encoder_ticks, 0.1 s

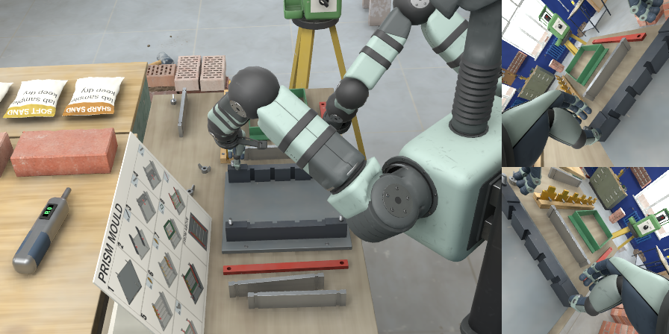R joints 132 -6 55 115 65 -7 54, 427 -36 83, -10 5 -99, 84 -54 -11, 29, tips 13 19 104, 18 61 105, 4 61 105, -10 59 102. L joints 130 14 13 95 -10 -12 -51, 569 123 74, 1 0 -100, -67 74 -1, 28, tips 13 -19 104, 18 -60 105, 3 -59 105, -11 -59 102. Torso joints 722. Base. Camera -418 914 1065, 60 -50 -63, -67 -74 -5
3554,1975,2677,3357,2789,1963,2665,29,13,19,104,18,61,105,4,61,105,-10,59,102,3524,2211,2200,3132,1933,1913,1472,28,13,-19,104,18,-60,105,3,-59,105,-11,-59,102,722,0,0,2048

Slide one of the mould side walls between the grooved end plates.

3576,2017,2659,3341,2773,1992,2633,27,13,20,104,18,60,105,4,59,105,-10,59,102,3517,2198,2239,3056,1934,1812,1531,28,13,-19,104,18,-59,105,3,-59,105,-11,-58,102,721,0,0,2048
